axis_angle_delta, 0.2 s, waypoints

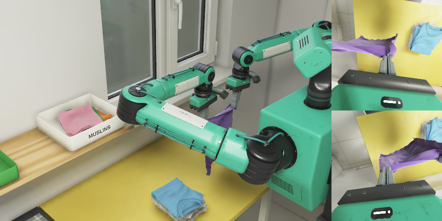R 487 -158 1076, 0 14 -99, -5 99 14, 2. L 488 28 1073, 1 -11 -99, -6 99 -11, 2. Base. Camera -458 1077 1907, 65 -58 -49, -67 -75 0

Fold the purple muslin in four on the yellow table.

right position: -2.1 0.0 -0.3; rotation: -0.75 0.14 -0.65 0.4; gripper: 0.0
left position: -2.0 0.1 -0.3; rotation: 0.21 0.76 -0.61 0.2; gripper: 0.0
base: 0.0 0.0 0.0
